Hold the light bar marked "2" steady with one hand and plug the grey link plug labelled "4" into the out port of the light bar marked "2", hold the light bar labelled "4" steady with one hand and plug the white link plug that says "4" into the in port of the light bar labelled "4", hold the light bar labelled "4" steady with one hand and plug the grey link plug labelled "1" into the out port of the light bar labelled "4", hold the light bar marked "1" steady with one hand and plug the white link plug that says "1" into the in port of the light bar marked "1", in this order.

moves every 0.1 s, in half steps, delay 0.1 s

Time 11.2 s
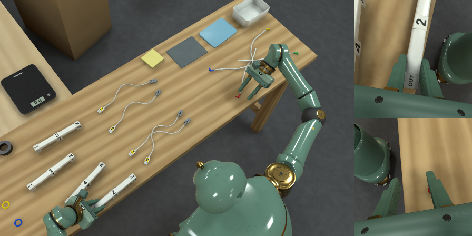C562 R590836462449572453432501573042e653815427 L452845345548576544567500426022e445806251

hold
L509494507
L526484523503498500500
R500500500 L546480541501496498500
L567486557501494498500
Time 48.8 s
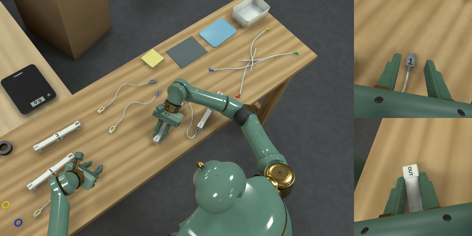C562 R502847413466570437412500548022e589830435 L446841380535574557585501447038e434814278

L503538505
L502526501
L500514500
L501506498
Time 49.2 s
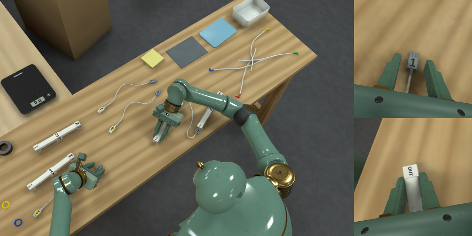C562 R502847413466570437412500547022e589830435 L447849382536574556584500446038e433816279

L501502498
hold
L501500498500502500462
hold
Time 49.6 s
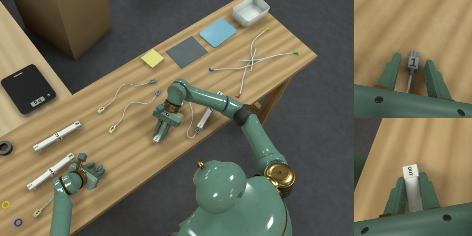C562 R502847413466570437412500548022e589830435 L447850382536574556584500446038e433816279

L500500500499500502500
hold
hold
L501496498
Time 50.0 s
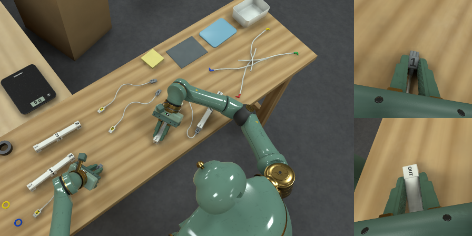C562 R502847413466570437412500548022e589830435 L447850382536575556584500446016e433816279

L501490498
L500484500
L500484500
L501488498
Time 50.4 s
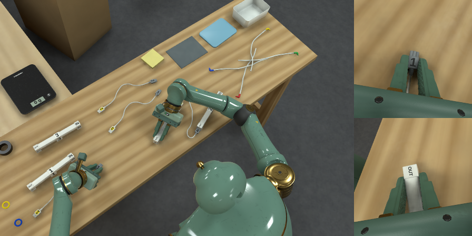C562 R502847413466570437412500548022e589830435 L447849382536575556584500446016e433816279

L501494498
hold
hold
L524500509
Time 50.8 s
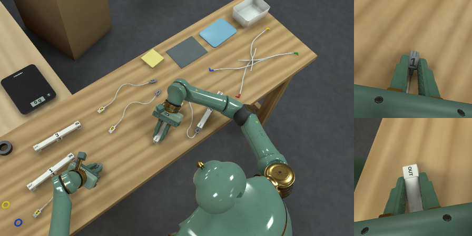C562 R502847413466570437412500548022e589830435 L447847382536575556584500446016e433815279

L550500521500498500500
L575498531500496500500
L593498537501496498500
L600498541503496500500
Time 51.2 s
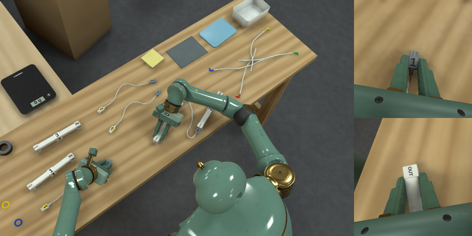C562 R502847413466570437412500548022e589830435 L458847387535575556585500447016e433816283

L600500541502496501500
L600498541500494500500e500494568
L602498539
L594500536500496500500
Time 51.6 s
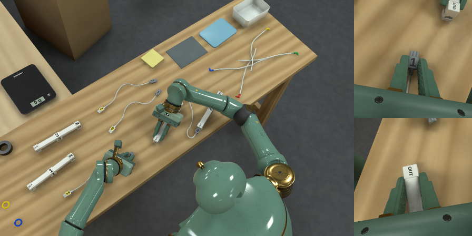C562 R502847413466570437412500548022e589830435 L479847396533575558587500450016e432816296

L582502531501496498500
L561504525
L542508518500498500500
L524506514
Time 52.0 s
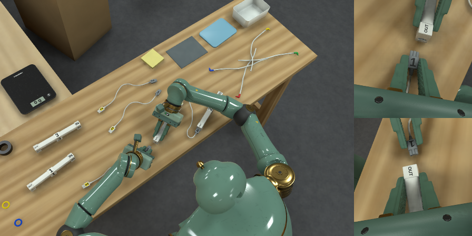C562 R502847413466570437412500548022e589830435 L495848402532575558588500452016e434816310

L513502513
L507498508
hold
L500498500
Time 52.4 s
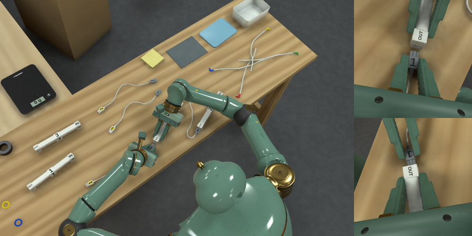C562 R502847413466570437412500548022e589830435 L497849404532575558588500452016e436817315

hold
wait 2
L503498502500504500500
L506496505500506500500
L506496505
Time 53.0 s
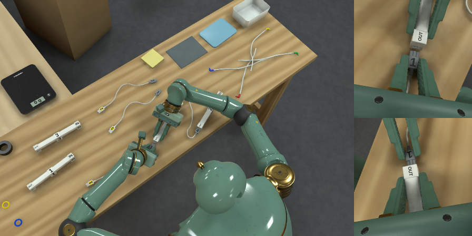C562 R502847413466570437412500548022e589830435 L497848404533575558587500451016e436817315

L506498505
hold
hold
hold
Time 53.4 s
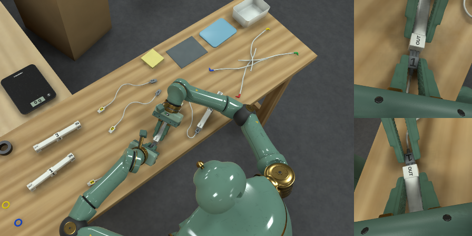C562 R502847413466570437412500548022e589830435 L498848405533575557587500450016e436816317

L502498504
L505500507
L507500508
R500500497 L505498509
R498500493 L507500511
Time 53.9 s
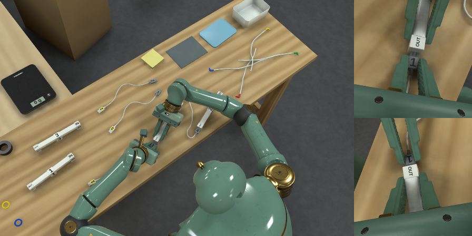C562 R502847413466570437412500548022e589830435 L499848406533575557587500450016e436816318

R497500490 L507500513
R496500486 L509500515
R494500485 L509500515
L509500512
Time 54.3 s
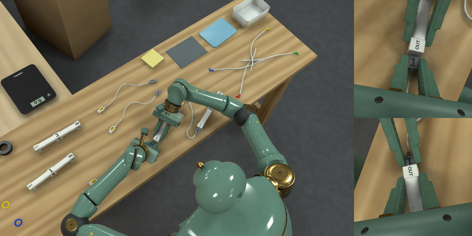C562 R502847414466570438412500548022e589830435 L499848407533575557587499450016e437816320

hold
R497500490 L505500504
R499500494 L502500501
R500500497 L501500498
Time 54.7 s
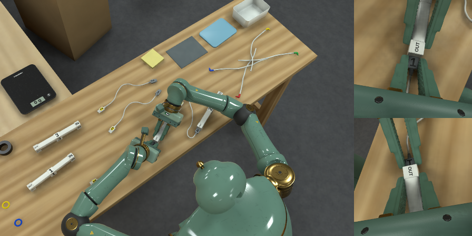C562 R502847414466570438412500548022e589830435 L500848408533575557587500450016e437816320

R501500498 L500500497
R503500500
L500498497
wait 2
R501500498
R501500498500500500521 L500498500500500500522
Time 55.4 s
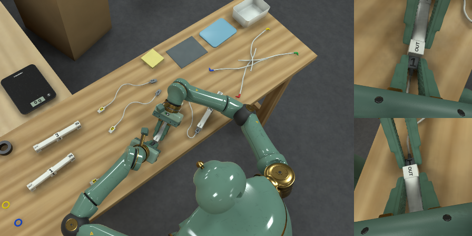C562 R502847413466570437412500548022e589830435 L500848408534575557587500450016e437817319

hold
hold
hold
R501494498 L501496498
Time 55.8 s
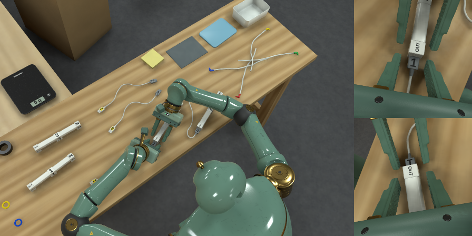C562 R502847413466569437412500548043e589830435 L500848408534575557587499450038e437817319

R501476498 L501476498
R500452497 L495456496500502500500
R498426496 L465454490500504500500
R490416490500502500500 L431466481500506500500
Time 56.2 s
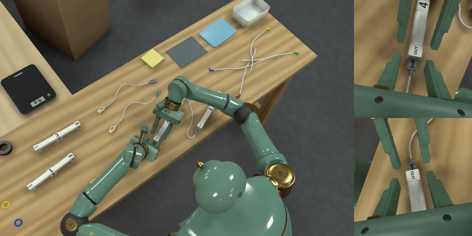C562 R502841413466570437412500548043e588828435 L499843408534575557586499449038e437814319

R464438472500510500500 L409480477500508500500
R439468452500516500495 L403492475500510500504
R424488441500518500500 L402498476501510498500
R423496439500520500500e443512473 L403498475501510498500
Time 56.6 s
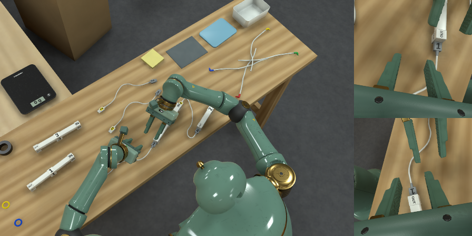C562 R493830406461570440416500554038e582821434 L479839403538574555583500444042e434813308

R421498438500520500500e441514469 L401498473500510500500
R421498438500520503500 L401498473502510501500
R421500438500522503500 L400498475502510501500
R421500438499522502500 L403498475500510500500
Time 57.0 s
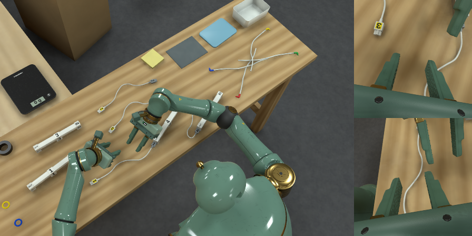C562 R476830394453570446424500565038e569823428 L459839398542573553579500438042e432814298

R421498438500520500500 L403496475500510500500e500488490
R421500438500520500500 L403498475500510500500
R423506439502520501500 L403498475500508500500
R426516442500520503500 L405498476500508500500
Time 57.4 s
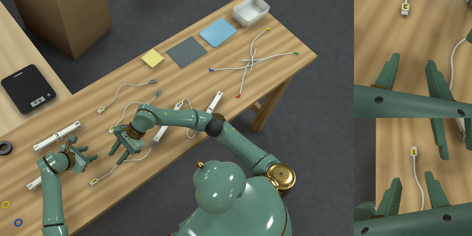C562 R460830380447570453434501576038e557821418 L438839393547573550574499433042e432813296

R434528448500518503500 L409498477502508501500
R445536457500516500500 L419498480502508501500
R459534468500512500500e474520459 L440498486499506502500
R473524479502508501500 L462500490499504502500
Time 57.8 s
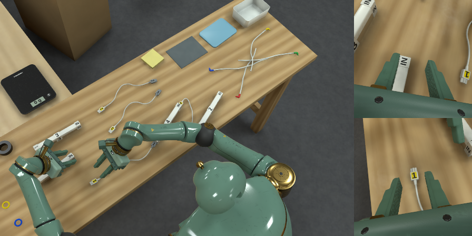C562 R447836370441570460444501583038e547821408 L419838388550572548570500428042e433810302

R487512490 L482498496
L494500498
hold
hold
hold
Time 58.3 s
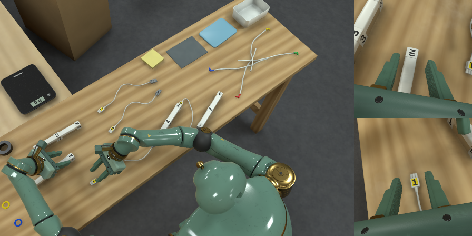C562 R445838368440570461446500584038e545823404 L415839388550572548569500428042e433809306

hold
R495522493 L508516509500502500500
R491544488 L515534517500504500500
R490550490 L513540515
R497538495 L505532507
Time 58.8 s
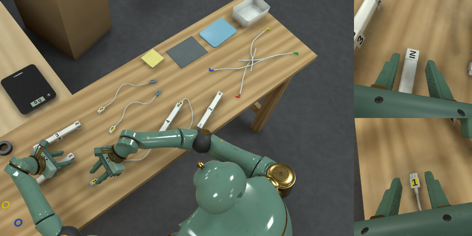C562 R443843367440570461446500584038e545826403 L417842389551572547568500427042e434811307

R501526496500498500500 L503520500
R501514498 L503512500
R501506498
hold
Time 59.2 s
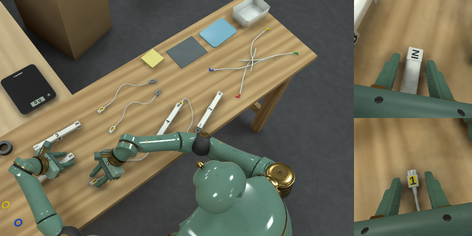C562 R443849367440570461445500584038e545829402 L418847390551572547568500427042e434813307

hold
R501500498500500500462 L500498500500500500460
L501498498500500500460
L501498498500500500473
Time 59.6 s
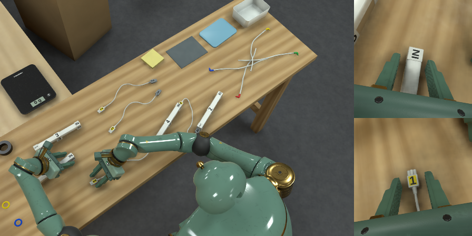C562 R443849367440570461445500584031e545830402 L418848391551572547568500427028e434813307

hold
hold
R501496498 L500494500
R501490498 L500488500
R501484498 L501484498
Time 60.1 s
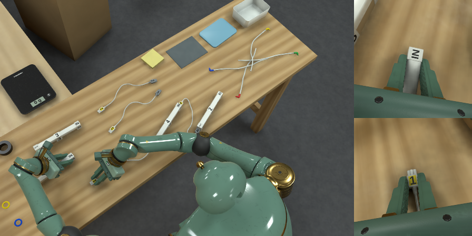C562 R443849367440570461445500584016e545830402 L418847391551572547568499427022e434813307

R501482498 L501482498
R500488500 L501488498
hold
hold
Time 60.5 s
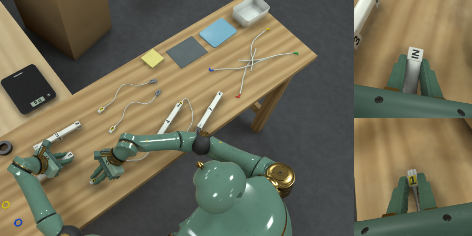C562 R443846367440570461445500584016e544828402 L418845391551572547568500427022e434812307

hold
R506498518500506500500 L515498497502510501500
R509498540500512500500 L529498495502520501500
R512498563500516500500 L546498493500528500500
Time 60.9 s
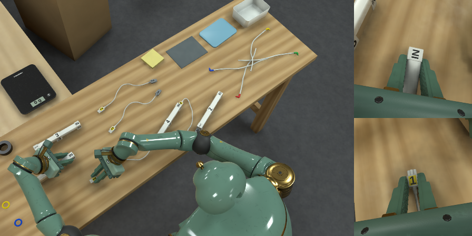C562 R443846368440570462446500584016e545828403 L419845390552572546566500425022e434812307

R512498575500518500500 L556500493498534499500
R512500578500520500500 L557504492497534500500
R511502570500518500500 L552510492499532502500
R510506551500514500500 L539512492500524500500
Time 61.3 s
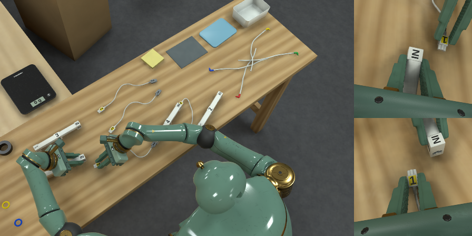C562 R445847385435570471459500591016e550829409 L430846389562572531545500411022e434812309

R507508533500510500500 L525512494500516500500
R499506514 L512506497500508500500
R494500501 L506500499500504500500
R495498496
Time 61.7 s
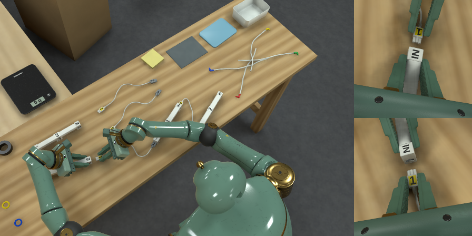C562 R446848391433570474464500593016e552830412 L435848388565572525536500407022e434812311

hold
hold
hold
R492498497500498500500
R487496494500496503500
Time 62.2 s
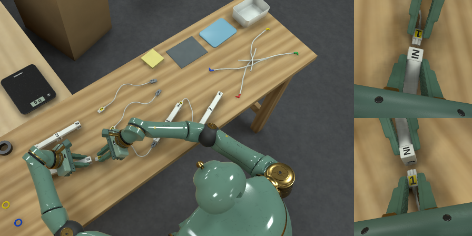C562 R445848390433570474464500593016e552829411 L435848388565572524535500406022e434812311

R487496494 L501500498
R491498495
R494498498
hold
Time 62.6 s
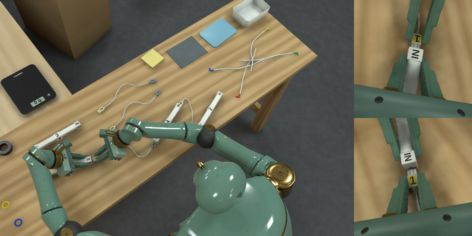C562 R442848390433569473463500593016e550828409 L435848388565572525536500407022e434812311

hold
hold
R500498497
R495498496
R492498497
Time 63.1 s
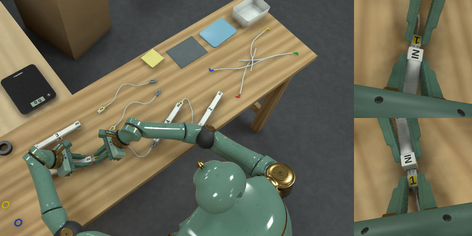C562 R442848389433569473463500593016e549828409 L435848388565572525536500407022e434812311

R491498495 L503500500
R489498494 L507500501
R488498493 L510500503
R485498493 L513500503
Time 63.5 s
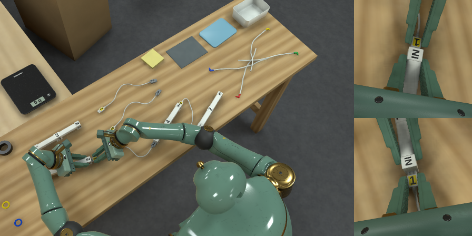C562 R441848389433570473463500593016e548827407 L434848388564573525536500407022e434812311

R485498493 L515500504
L515500504
R491498495
R495498496 L509500502
R500498497 L504500501
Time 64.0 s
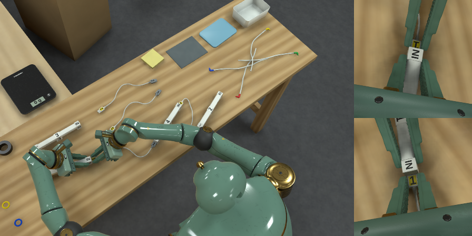C562 R440848388434570473462500593016e547826406 L435847388564573525536500407022e434812310

R503498500 L503500500
R504498501 L501500498
hold
R503498500
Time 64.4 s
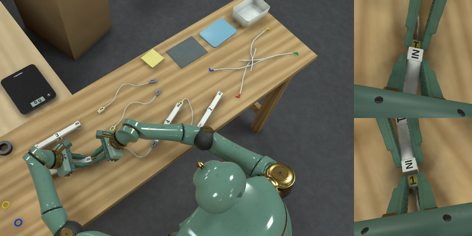C562 R440848389433569473463500593016e548827407 L435848388565572525535500406022e434812311

hold
hold
R501498498
R500498500500500500522
L501500498
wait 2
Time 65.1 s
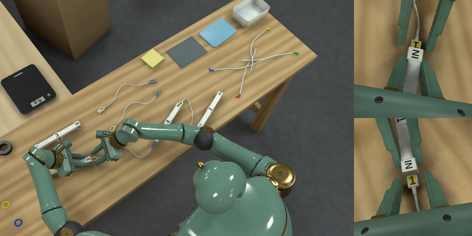C562 R440848389433569473463500593038e548827407 L435848388565572525536500407022e434812311

R503496500 L500498497
R518486509500496500500 L494494495
R539476525500492500500e525502533 L487488490
R564474545501486498500e544506550 L481482485
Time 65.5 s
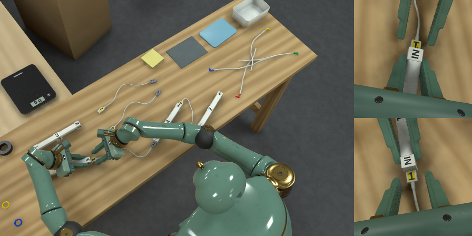C562 R442846390433569472461500592038e548827408 L434847387565572525536500407022e434812311

R581480559501480498500 L475484480
R592486564501478498500 L473498479
R593490566500478497504 L476510481
R595490564500478497500 L481512485500502500500
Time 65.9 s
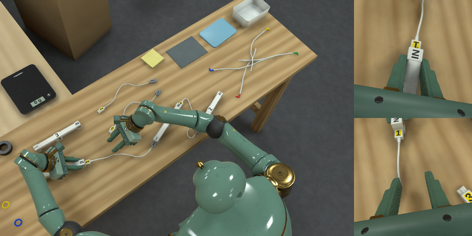C562 R459842402438570465450499586038e560828420 L428846384565572525535500407022e434810310

R593490566500478497500 L487508490
R595490564501476498500 L497504495
R595490564501476498500 L500500497
R595490564500478497500
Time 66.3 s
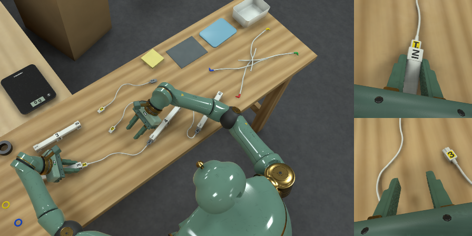C562 R475841415444571457438499579042e574827430 L426848382565572524535500406022e434811311

R595490567500478497500
R595490567501476498500e551482520
R593490566501476498500
R595490564501478498500
